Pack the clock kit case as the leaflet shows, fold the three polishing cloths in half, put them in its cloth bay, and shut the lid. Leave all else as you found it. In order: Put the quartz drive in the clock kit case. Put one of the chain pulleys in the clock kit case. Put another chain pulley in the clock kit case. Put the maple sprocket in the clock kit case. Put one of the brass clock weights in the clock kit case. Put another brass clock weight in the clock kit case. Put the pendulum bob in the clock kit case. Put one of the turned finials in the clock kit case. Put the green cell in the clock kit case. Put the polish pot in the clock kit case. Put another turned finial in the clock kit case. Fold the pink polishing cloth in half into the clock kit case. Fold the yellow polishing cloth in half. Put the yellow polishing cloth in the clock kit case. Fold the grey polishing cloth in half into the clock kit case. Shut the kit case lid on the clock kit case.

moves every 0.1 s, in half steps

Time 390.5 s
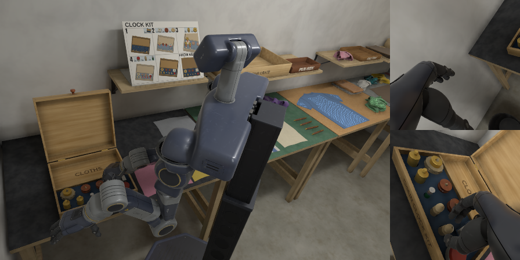C536 R445728449500600501408500539028t515525625i524569626m507569625r490540566l479539560e525706486 L437699372500600501600500506096t515512623i521394624m504394625r487393622l472396602e500708397

R502444500
R502452500
R502468500
R502486500
hold
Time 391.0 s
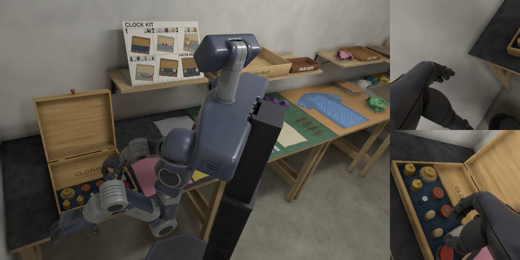C536 R445718448500600501408500539028t515525625i524569626m507569625r490540566l479539560e520704484 L437699371500600501600500506096t515512623i521394624m504394625r487393622l472396602e500708397

hold
hold
hold
R504500503
hold
R502498502
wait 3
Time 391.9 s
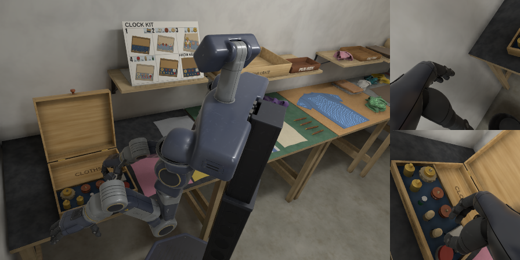C536 R445718449500600501408500539028t515525625i524569626m507569625r490540566l479539560e520704484 L437699372500600501600500506096t515512623i521394624m504394625r487393622l472396602e500708397

B500500497
B499501488
B497502475
B496503463
B495504452
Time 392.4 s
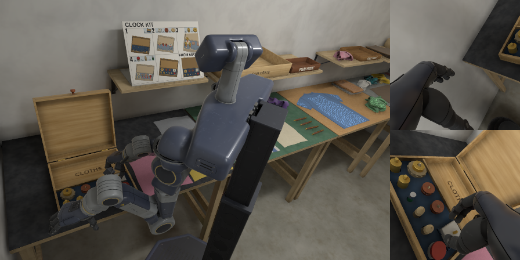C536 R447718456501600501411500546028t515525625i524569626m507569625r490540566l479539560e525704485 L433699380500600501600500498096t515512623i521394624m504394625r487393622l472396602e499708399

B495505442
B494506434
B493507429
R502500500 B493507425
B493506424
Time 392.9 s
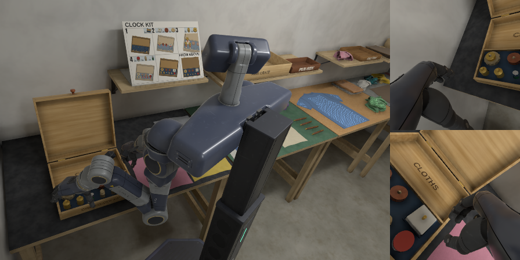C536 R459718476501600501427500568028t515525625i524569626m507569625r490540566l479539560e540704483 L425699406500600501596500472096t515512623i521394624m504394625r487393622l472396602e493708407

B493506426
B493506430
B494506436
B495505444
B496504453
